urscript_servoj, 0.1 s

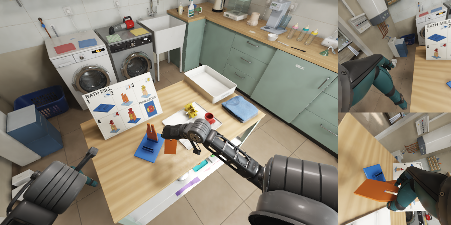R joints -27 21 22 132 29 -62 -42, 408 -415 175, 28 -42 -86, 86 51 3, 31, tips 15 14 124, 15 75 125, 6 44 67, -10 42 59. L joints 80 18 -82 104 45 -92 96, 527 -45 327, 1 -15 -99, -98 -20 2, 96, tips 15 12 123, 21 -106 124, 4 -106 125, -13 -107 122. Torso joints 580. Base. Camera 201 -66 821, 34 -56 -76, -85 -53 0
servoj([-0.4667, 0.3637, 0.3847, 2.3069, 0.5012, -1.0799, -0.7357]) # right
rq_move(173) # right
set_thumb([0.015, 0.014, 0.124]) # right
set_index([0.015, 0.075, 0.125]) # right
set_middle([0.006, 0.044, 0.067]) # right
set_ring([-0.010, 0.042, 0.059]) # right
servoj([1.3948, 0.3227, -1.4305, 1.8127, 0.7869, -1.6072, 1.6728]) # left
rq_move(0) # left
set_thumb([0.015, 0.012, 0.123]) # left
set_index([0.021, -0.106, 0.124]) # left
set_middle([0.004, -0.106, 0.125]) # left
set_ring([-0.013, -0.107, 0.122]) # left
set_torso([0.580])
set_base([0.000, 0.000, 0.0000])

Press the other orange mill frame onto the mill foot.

servoj([-0.3735, 0.2395, 0.2436, 2.3185, 0.1799, -1.1173, -0.5839]) # right
rq_move(213) # right
set_thumb([0.015, 0.019, 0.124]) # right
set_index([0.015, 0.070, 0.125]) # right
set_ring([-0.010, 0.041, 0.060]) # right
servoj([1.3948, 0.3226, -1.4303, 1.8123, 0.7863, -1.6060, 1.6728]) # left
